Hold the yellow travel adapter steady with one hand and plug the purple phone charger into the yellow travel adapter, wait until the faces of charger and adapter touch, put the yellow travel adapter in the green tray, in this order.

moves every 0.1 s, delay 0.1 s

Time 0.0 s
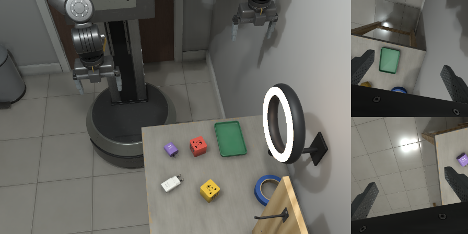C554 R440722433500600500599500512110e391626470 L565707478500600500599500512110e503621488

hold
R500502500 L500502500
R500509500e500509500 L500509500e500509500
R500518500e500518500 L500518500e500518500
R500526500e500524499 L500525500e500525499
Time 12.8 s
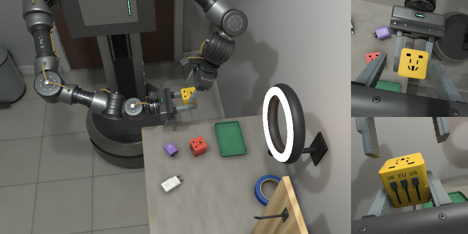C554 R518747445599489512512500401049e388743454 L510733438462593498499502600072e496646481

R477500518 L476518460496528493500
R470499524 L481536467497530493500
R468499527 L487549475497530494500
R468499528e466502499 L491558479498531494500e494548475
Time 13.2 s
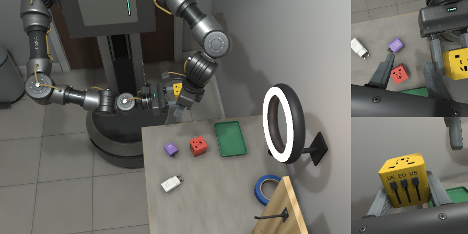C554 R508748452599489512512500401049e375745453 L502743423473596507538504592048e493661471

R472500524 L493561482499531495500
R480500517 L493560483500529496500
R489500510 L495551486500525497500
L496537490500518498500
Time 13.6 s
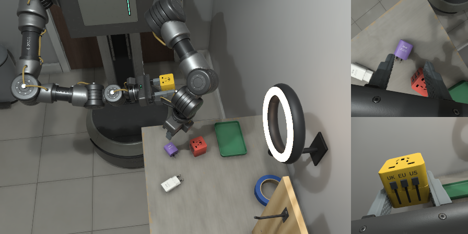C554 R498747461599489512512500401049e366746453 L499767416484598515573501568048e494682463

L498521495499510499500
L499509498499504499500
hold
L500500500500500500500
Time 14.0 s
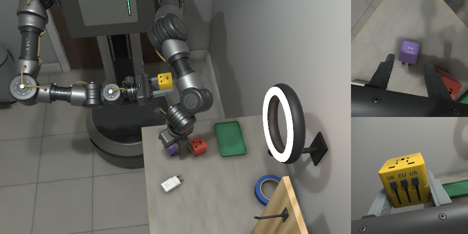C554 R498748462599489512512500401049e366746453 L498775414488598517581500558048e495688462

hold
hold
L499508502
L498518503
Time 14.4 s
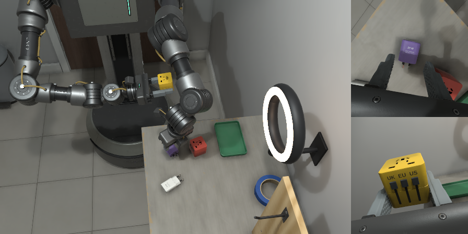C554 R498748462599489512512500401049e366746453 L498775414488598517581500558048e495689462

L496527505
L496530505
L497524505
L498516503
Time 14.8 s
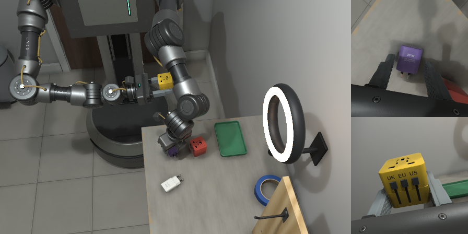C554 R498748462599489512512500401049e366746453 L496786416488598517581500558048e491695461

L499507502
L500503501
hold
L500500500500500500460
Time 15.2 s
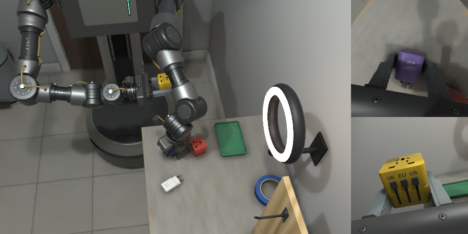C554 R498747462599489512512500401049e366746453 L496789416488598517581500558048e491696461

L500499500500500500460
L500499500500500500460
hold
L500500501500500500462
hold
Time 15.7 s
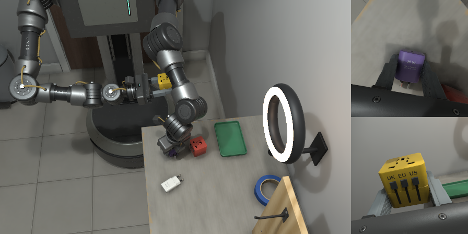C554 R498748462599489512512500401049e366746453 L496789416488598517581500558037e491696461

hold
hold
R501499503503499499500 L500493502
R502497507507497497500 L500485504
R504496513513495495500 L500471509500499500500e490472505
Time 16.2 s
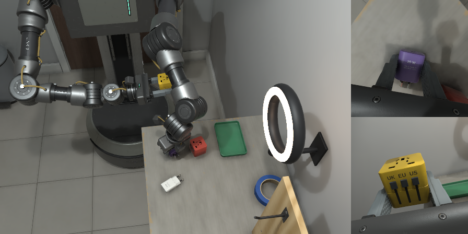C554 R498747462598488513513503401049e367747454 L496787417488598517581500558037e489694461

R506494516518492493500 L500461514500496501500
R507494519520490492500 L501457519499488504500
R507494519520490493500 L503459523498479508500
R507493519521489493500 L505461527498469513500e506452515
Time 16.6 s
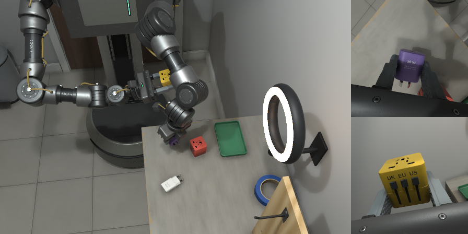C554 R500746468595476519524522405049e370754457 L496774421485598515577502564037e485682464

R507493519520488493500 L506463530499463517500e521449517
R507494519519487493500 L506464531502460520500e532453518
R506495518518487494500 L506464531504460522500e538460518
R504496514514489496500 L506463531507461525500e545464519
